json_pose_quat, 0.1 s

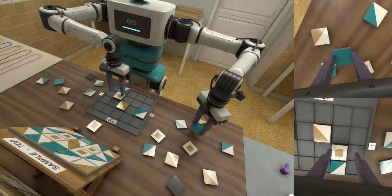R 354 31 48, 0 0 -100, -5 -100 0, 62. L 373 472 49, 0 0 -100, 76 65 0, 47. Base. Camera 792 360 555, -66 -24 -71, -42 90 9
{"right": {"position": [0.354, 0.031, 0.048], "rotation": [0.002, -1.000, 0.026, -0.001], "gripper": 0.062}, "left": {"position": [0.373, 0.472, 0.049], "rotation": [0.002, 0.416, 0.909, 0.001], "gripper": 0.047}, "base": [0.000, 0.000, 0.000]}

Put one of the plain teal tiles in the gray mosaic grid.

{"right": {"position": [0.361, -0.001, 0.056], "rotation": [0.001, -0.998, 0.070, -0.001]}, "left": {"position": [0.366, 0.431, 0.061], "rotation": [0.001, 0.454, 0.891, 0.000], "gripper": 0.037}}
